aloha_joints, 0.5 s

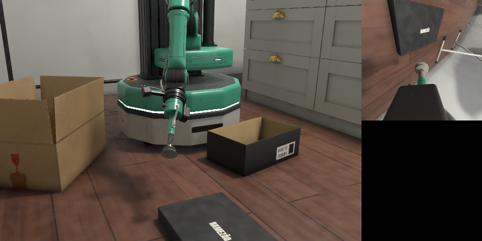R joints 28 40 40 75 0 -30 -119, 627 -309 174, 71 -39 -59, 68 18 71, 40. Torso joints 51. Camera 1374 -609 508, -87 39 -29, 41 91 0
[0.497, 0.692, 0.704, 1.317, 0.005, -0.517, -2.077, 1.00, 0.051]

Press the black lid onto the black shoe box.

[0.497, 0.673, 0.712, 1.320, 0.006, -0.508, -2.077, 1.00, 0.032]
